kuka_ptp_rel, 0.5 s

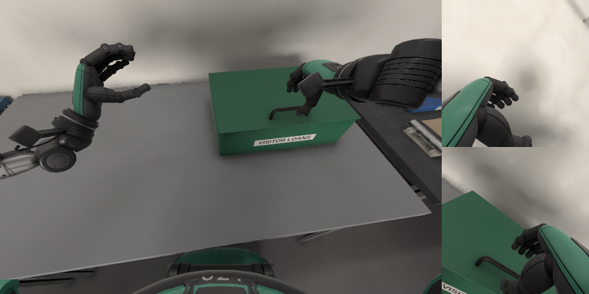R joints 125 75 -115 139 44 -59 71, 483 -187 204, 30 4 -95, 94 12 30, 52, tips 15 14 125, 21 81 126, 4 80 125, -12 80 122, -27 88 109. L joints 101 88 -122 131 91 47 36, 473 177 286, 49 -87 1, -67 -38 -64, 62, tips 15 -8 124, 21 -85 125, 4 -85 125, -12 -86 121, -28 -88 109. Torso joints 230. Base. Head 0 46. Camera 140 0 472, 59 0 -81, 0 -100 0

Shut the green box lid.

R: PTP_REL {A1 1.66, A2 8.88, A3 2.44, A4 2.04, A5 -1.03, A6 0.54, A7 -4.43}
R: GRIP(67.6)
R: SET_thumb({thumb_x -0.5, thumb_y -3.3, thumb_z 0.1})
R: SET_index({index_x 0.1, index_y 3.0, index_z 0.1})
R: SET_middle({middle_x -0.1, middle_y 3.0, middle_z 0.0})
R: SET_ring({ring_x 0.0, ring_y 3.6, ring_z 0.1})
R: SET_little({little_x 0.1, little_y 4.9, little_z -1.7})
L: PTP_REL {A1 0.00, A2 0.01, A3 -0.01, A4 -0.04, A5 -0.06, A6 0.01, A7 0.09}
L: GRIP(61.9)
